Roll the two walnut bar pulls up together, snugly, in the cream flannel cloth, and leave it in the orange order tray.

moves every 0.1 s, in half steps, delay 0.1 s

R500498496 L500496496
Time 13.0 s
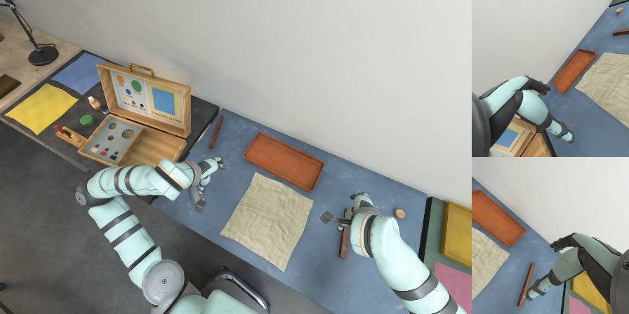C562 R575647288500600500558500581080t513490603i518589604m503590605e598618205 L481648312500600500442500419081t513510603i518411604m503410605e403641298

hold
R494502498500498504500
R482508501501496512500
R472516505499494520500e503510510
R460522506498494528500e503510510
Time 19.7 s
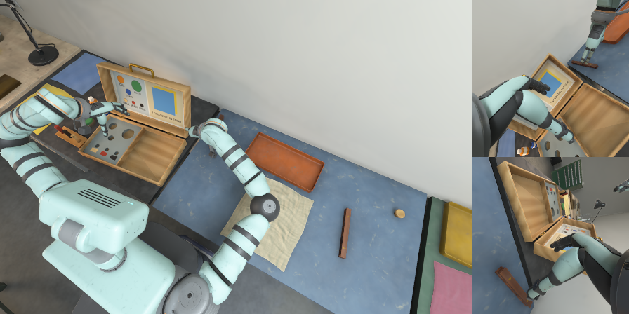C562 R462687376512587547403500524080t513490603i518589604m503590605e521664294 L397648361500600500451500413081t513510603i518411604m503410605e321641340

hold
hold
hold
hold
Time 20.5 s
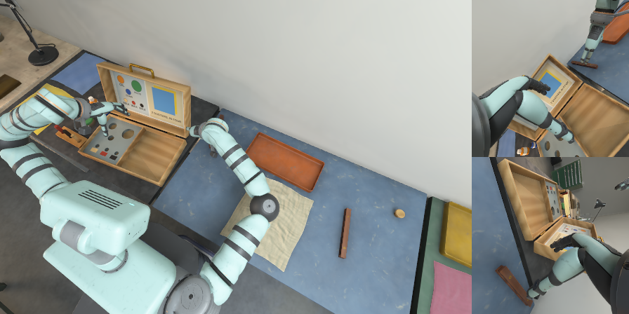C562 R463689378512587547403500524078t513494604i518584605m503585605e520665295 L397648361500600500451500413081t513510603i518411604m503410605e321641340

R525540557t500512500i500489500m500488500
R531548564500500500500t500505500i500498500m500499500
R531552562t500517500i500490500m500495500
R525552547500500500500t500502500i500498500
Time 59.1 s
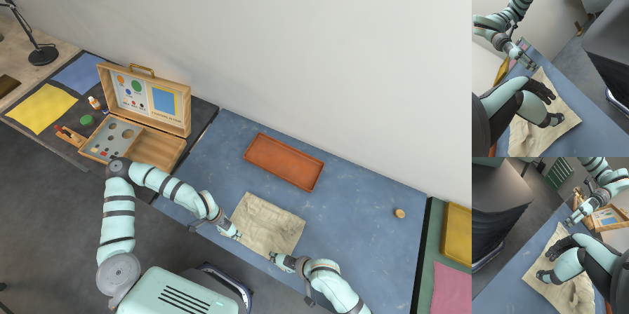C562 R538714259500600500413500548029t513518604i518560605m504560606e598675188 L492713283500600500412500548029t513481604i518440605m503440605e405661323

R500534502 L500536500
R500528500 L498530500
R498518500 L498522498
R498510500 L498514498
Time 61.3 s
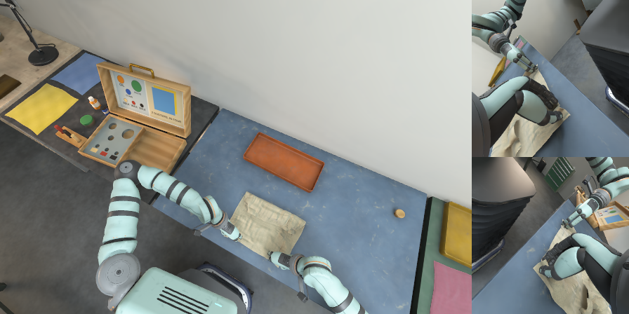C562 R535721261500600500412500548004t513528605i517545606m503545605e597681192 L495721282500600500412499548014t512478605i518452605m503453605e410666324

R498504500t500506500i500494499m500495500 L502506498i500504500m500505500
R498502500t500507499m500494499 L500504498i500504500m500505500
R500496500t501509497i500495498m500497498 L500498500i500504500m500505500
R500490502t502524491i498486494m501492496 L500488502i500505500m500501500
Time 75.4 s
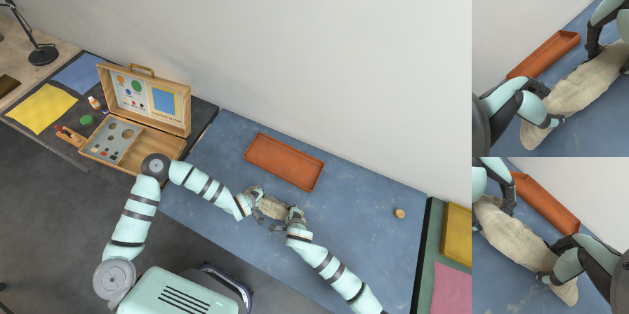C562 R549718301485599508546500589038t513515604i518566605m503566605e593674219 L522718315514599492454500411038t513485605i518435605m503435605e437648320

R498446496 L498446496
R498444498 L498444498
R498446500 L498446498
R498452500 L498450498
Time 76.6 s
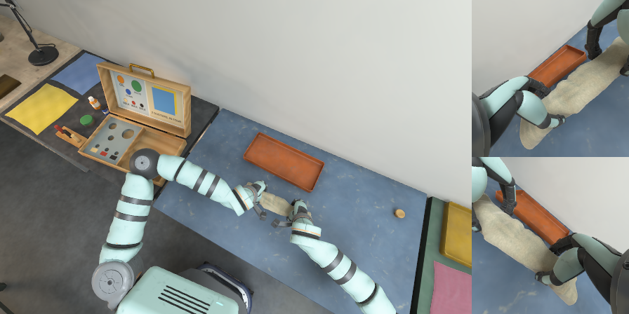C562 R549700301485599508546500589038t513515605i518566605m503566605e593664219 L522700315514599493454500411038t513485605i518435605m503435605e434638318

hold
hold
hold
hold
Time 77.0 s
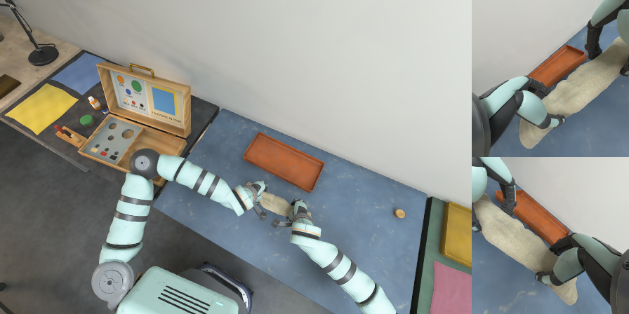C562 R549700301485599508546500589038t513515605i518566605m503566605e593664219 L522700315514599493454500411038t513485605i518435605m503435605e434638318

hold
hold
hold
hold
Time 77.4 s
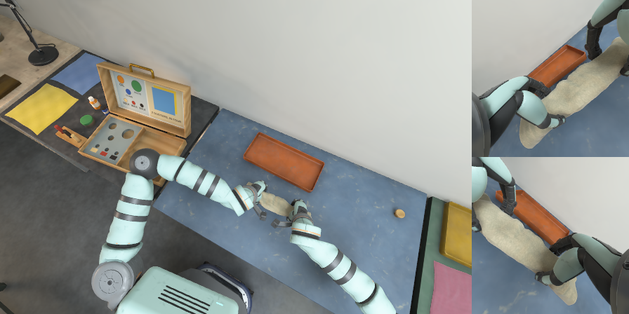C562 R549700301485599508546500589038t513515605i518566605m503566605e593664219 L522700315514599493454500411038t513485605i518435605m503435605e434638318

hold
hold
hold
hold
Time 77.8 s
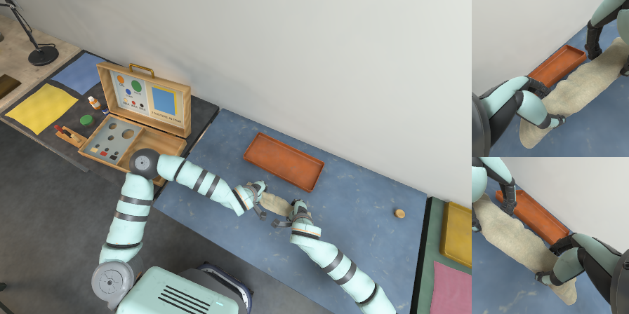C562 R549700301485599508546500589038t513515605i518566605m503566605e593664219 L522700315515599493454500411038t513485605i518435605m503435605e434638318

L498496498
hold
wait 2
R499498510 L499498510
R497500526 L498502528
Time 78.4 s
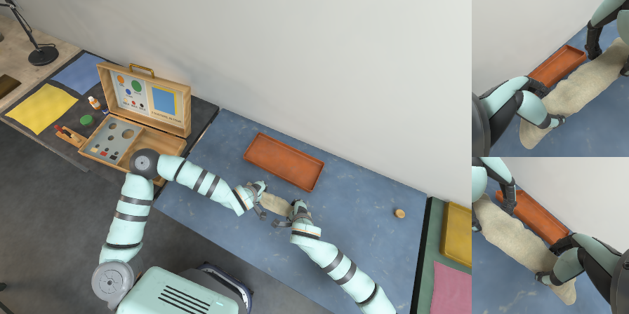C562 R549700301485599508546500589038t513515605i518566605m503566605e593664220 L522700316514599493454500411038t513485605i518435605m503435605e434638318

R497504548498502500500 L497506550498502500500
R496508568 L496508570
R494508578500502500500 L496508582500502498500
R496508582 L499510584502504498500
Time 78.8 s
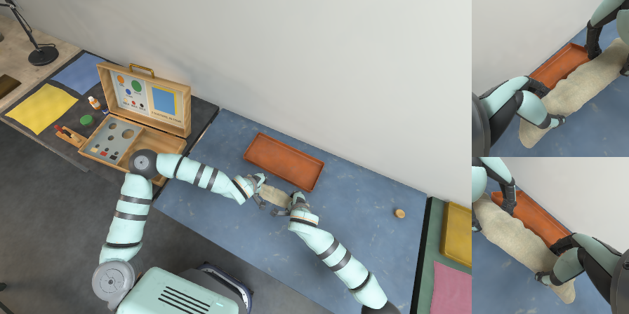C562 R549702313485599507547501588038t513515605i518566605m503566605e587667231 L522702328514599492453499412038t513485605i518435605m503435605e430644320

R502512578502502500500 L502512578
R506514570 L508514572
R515516559502502500500 L515516561500500500500e526526503
R523516553 L523516553e534522498
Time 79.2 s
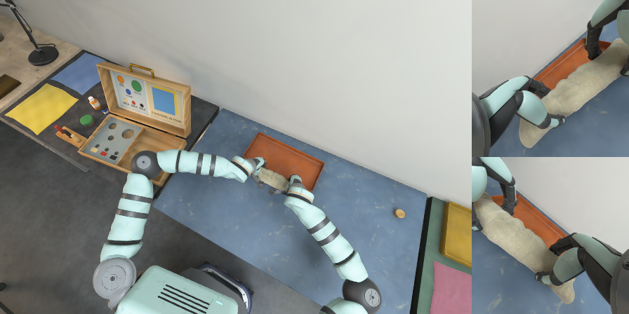C562 R549705328485599508548501588038t513515605i518566605m503566605e582670239 L523705344515599492451500413038t513485605i518435605m503435605e430649322

R527512551 L527512549
R527506547 L527506547
R526504543 L524504543
R524504541 L522504539
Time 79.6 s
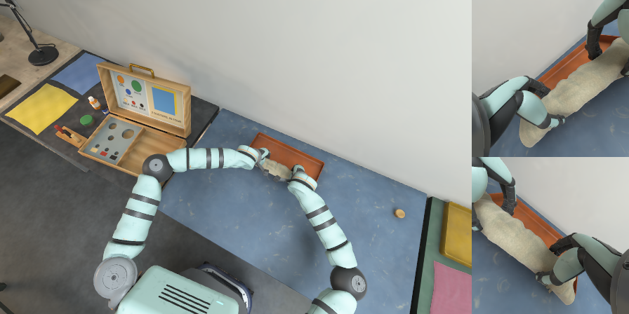C562 R556709342485599508549500587038t513515605i518566605m503566605e574673247 L529709357514599492451500413038t513485605i518435605m503435605e440655321

R520508535 L518508533
R515510527 L515512525
R513512521 L513514521
R511514517 L511516517
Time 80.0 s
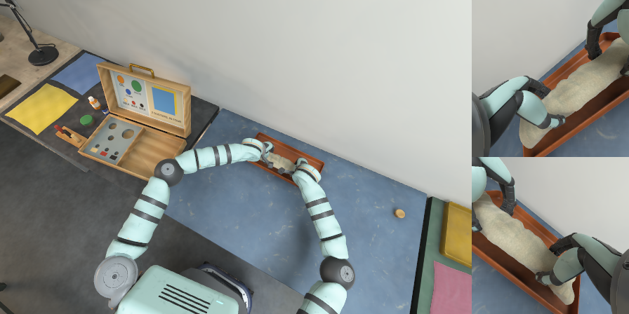C562 R560712349485599508549500587038t513515605i518566605m503566605e568674252 L533712365514599492451500413038t513485605i518435605m503435605e447660319

R511516515 L509516516
R511516515 L509516516
R509514518 L509514518
R509512516 L509512516
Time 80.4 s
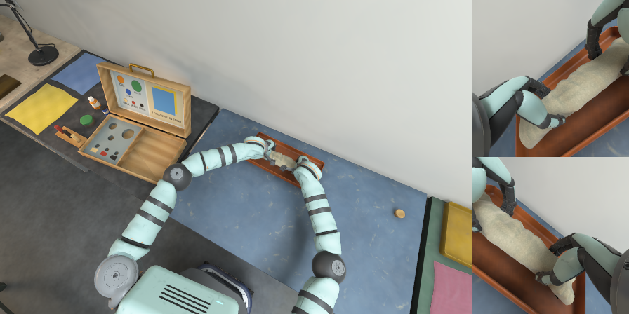C562 R563716354485599508549500587038t513515605i518566605m503566605e563675255 L536716369515599492451500413038t513485605i518435605m503435605e453665317

R504508508 L505510510
R502504502 L500504502
R500502500 L500500498
hold
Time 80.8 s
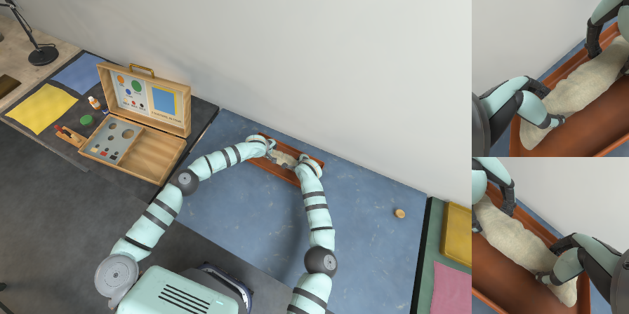C562 R564718357485599508549500587038t513515605i518566605m503565605e559675257 L537719372515599492451500413038t513485605i518435605m503435605e457667315

L498496496
R498498494t501518496m500494499 Lm500507498
R498498494
hold
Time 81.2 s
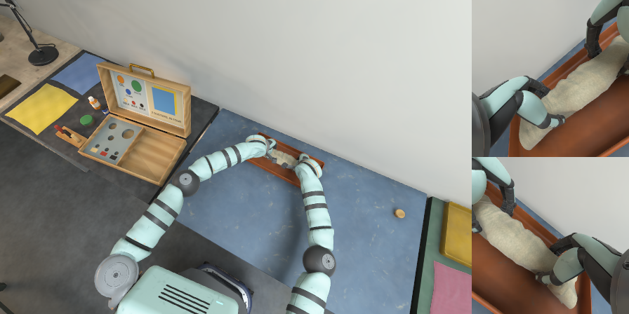C562 R564718357485599508549500587038t513515605i518566605m503565605e559675257 L537719372515599492451500413038t513485605i518436605m503435605e457667315

hold
L496494494
hold
L498494494
hold
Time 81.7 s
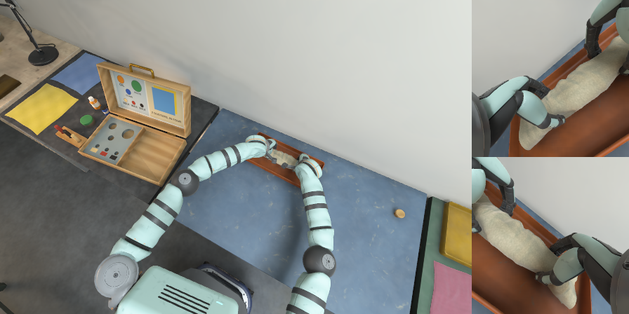C562 R564718357485599508549500587038t513515605i518566605m503565605e559675257 L537719372515599492452500413038t513485605i518436605m503435605e456667315

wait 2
R498496496t500511498i500493499m500497499 L498494496t501488498i500506499m500503499
Rt500499500i500502500m500504500 Lt500501500i500497500m500496500
Rt500491500i500508500m500508500 L496494494t500509500i500491500m500492500
Rt500489500i500509500m500508500 Lt500511500i500491500m500491500
Rt500490500 Lt500510500i500493500
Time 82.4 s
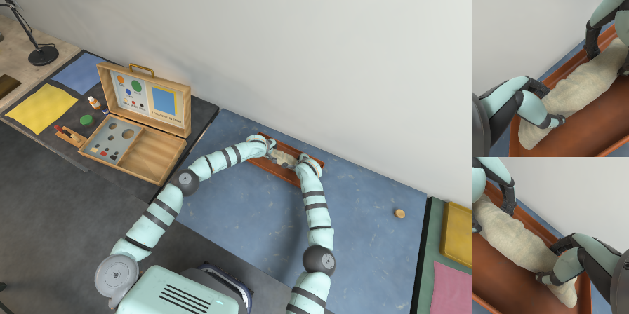C562 R564718357485599508549500587042t513514605i518568605m503569605e559675258 L538718372515599492451500413042t513486605i518432605m503432605e456667315

Rt500495500i500503500 Lt500505500m500497500
R498494494 L498494496
R498488494 L498490496
R498480494i500499500 L496482494
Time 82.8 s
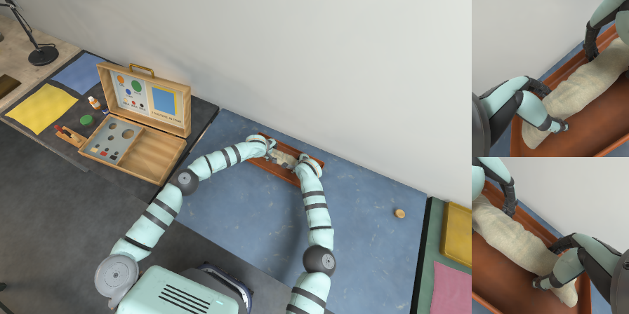C562 R564718357485599508549500587057t513504605i518575605m503574605e559675257 L537718372515599492451500413058t513496605i518426605m503426605e456667315

R498468494t500501500 L496470494t500499500
R498458494 L496458494
R499450488 L490448493
R499442478 L481442489
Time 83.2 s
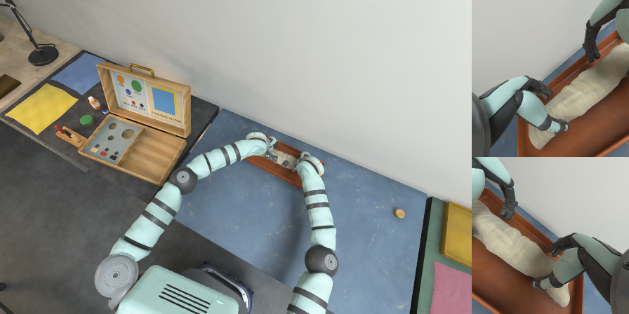C562 R564711356485599508549500587057t513505605i518574605m503574605e561671257 L537711371515599492452500413058t513496605i518426605m503426605e454662316

R502432464 L469434482e463460516
R503428452e546472469 L459426476e449450517
R503428446 L452426473
R503432446 L453430474
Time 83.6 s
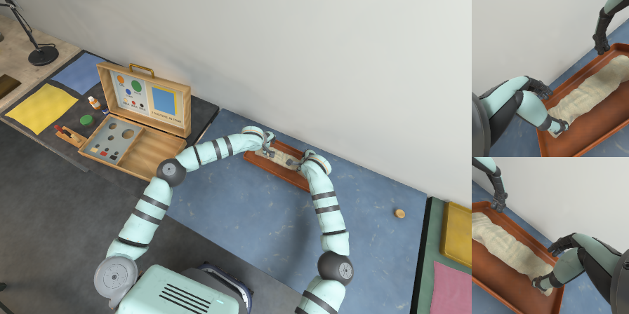C562 R565697349485599509549499587056t513505605i518574605m503574605e572665250 L530697368515599492452501412057t513495605i518426605m503426605e442651320

R502446460 L465448480
R503466474 L477466487
R501484486 L488484495
L496494498
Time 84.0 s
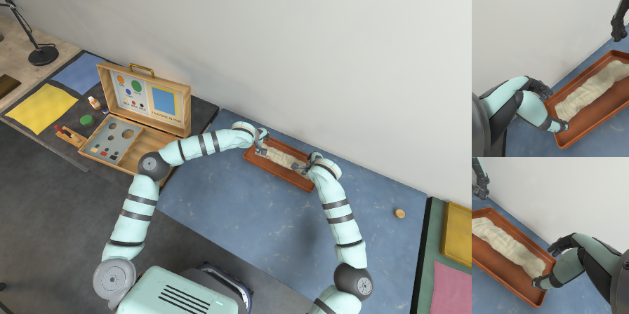C562 R566688342485599509549499587056t513505605i518574605m503574605e576662246 L524688365515599492452500412057t513495605i518426605m503426605e436647320

R500496498
hold
hold
L498496496
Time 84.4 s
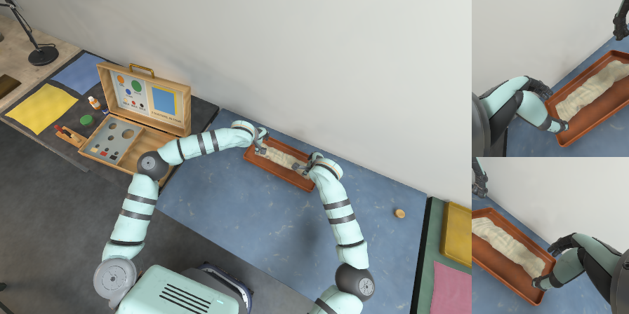C562 R566687341485599508549500587056t513505605i518574605m503574605e576662246 L524687365515599492452500413057t513495605i518426605m503426605e435647320

hold
R500496496
hold
R498496496
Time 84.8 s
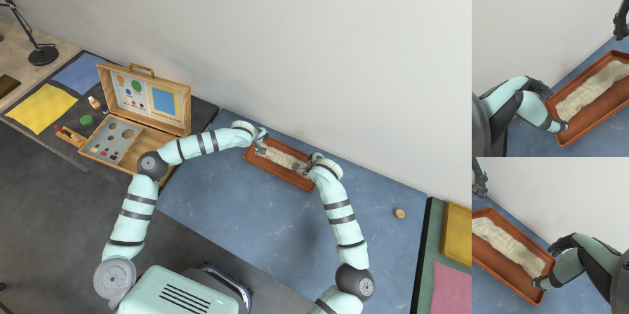C562 R566687341485599508549500587056t513505605i518574605m503574605e576662245 L524687365515599492452500413057t513495605i518426605m503426605e435646320

hold
hold
hold
hold
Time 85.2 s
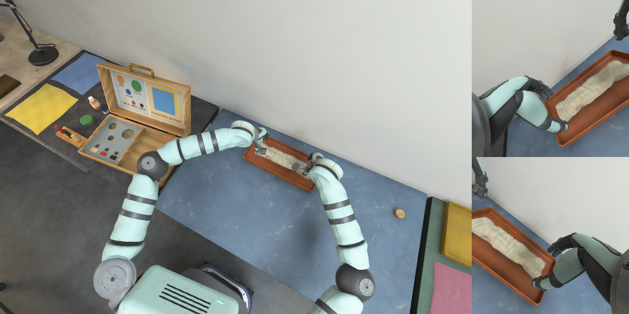C562 R566687341485599508549500587056t513505605i518574605m503574605e576662245 L524687365515599492452500413057t513495605i518426605m503426605e435646320

done
